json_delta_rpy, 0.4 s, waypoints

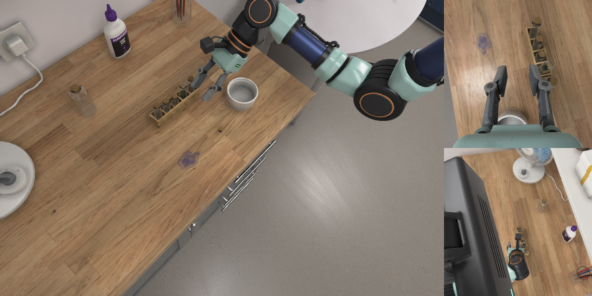R 396 198 119, 12 63 -77, 98 -19 0, 36. Base. Camera 98 544 771, 21 -36 -91, -73 -68 10

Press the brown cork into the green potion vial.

{"arm": {"position": {"x": -67.6, "y": 0.8, "z": -42.3}, "rotation": {"roll": -0.2, "pitch": -0.1, "yaw": -12.0}}, "base": {"forward": -0.1, "left": 0.2, "turn_left": 0.0}}
